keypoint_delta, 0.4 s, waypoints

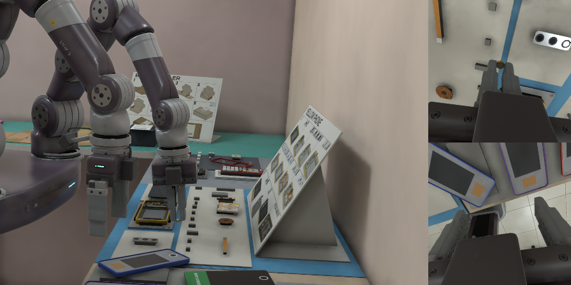R -169 333 963, 0 100 0, -18 0 -98, 94. L -59 399 1212, 11 99 -1, -99 11 2, 10. Base. Camera 455, 1 19 98, 100 -5 0

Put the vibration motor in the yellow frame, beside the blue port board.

R500500501500500499500500499 L451508575534497502524492502 B500500500
